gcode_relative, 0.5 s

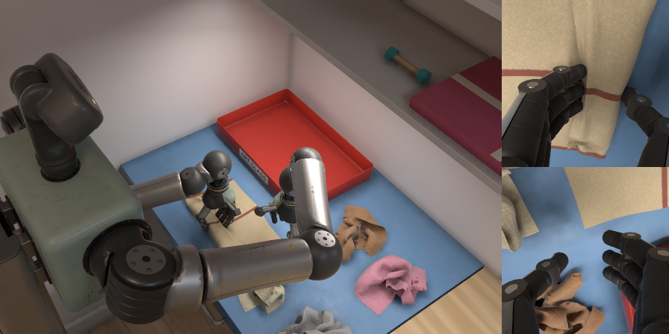R 572 -36 81, 8 16 -98, 26 95 18, 37, tips 0 -28 145, 23 27 147, 0 27 147, -23 27 147. L 458 130 22, -1 1 -100, -100 6 1, 39, tips 0 49 145, 23 -7 148, 0 -8 148, -23 -8 148. Base. Camera -92 -763 1349, 41 55 -73, 81 -59 1

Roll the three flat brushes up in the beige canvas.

T1 G91 G1 X0.0 Y0.0 Z0.0 A0.0 B0.0 C0.0 S37.6
T2 G91 G1 X0.0 Y0.0 Z0.0 A0.0 B0.0 C0.0 S22.2
T2 M100 (thumb) 0.0 -7.4 -0.3
T2 M100 (index) 0.0 4.2 -1.6
T2 M100 (middle) 0.0 1.9 -1.3
T2 M100 (ring) 0.0 3.0 -2.3
